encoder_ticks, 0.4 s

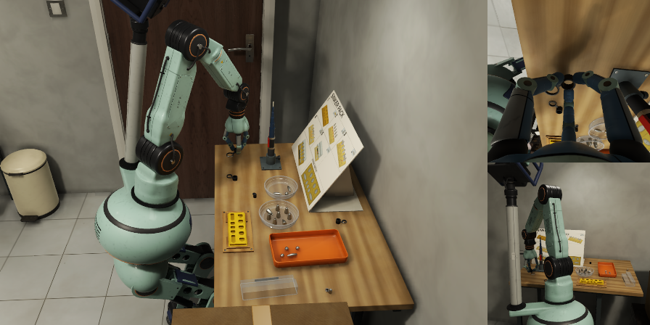R joints -27 4 129 -8 37 75, 293 155 56, 0 0 -100, 74 -67 0, 19, tips 0 -17 146, 14 8 146, -16 9 146. Torso joints 161. Base. Camera -214 -1216 987, 30 77 -56, 93 -36 0
1741,2092,3518,1953,2470,2906,19,0,-17,146,14,8,146,-16,9,146,161,0,0,2048

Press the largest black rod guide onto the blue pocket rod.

1743,2055,3497,1965,2525,2922,4,0,-11,144,5,4,142,-7,4,142,161,0,0,2048
